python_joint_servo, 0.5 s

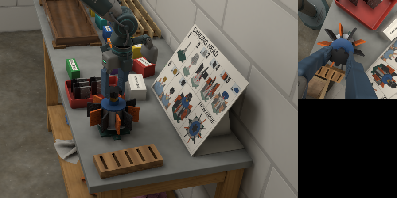R joints 4 48 82 0 49 71, 671 -39 143, -1 1 -100, 97 26 0, 41. Torso joints 281. Camera 291 -1296 993, 30 78 -55, 95 -31 8
arm.servo_j([0.064, 0.843, 1.437, 0.008, 0.864, 1.239])
arm.gripper.move(0.041)
torso.move(0.281)

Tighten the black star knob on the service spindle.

arm.servo_j([0.081, 0.840, 1.440, -0.002, 0.853, 1.729])
arm.gripper.move(0.031)
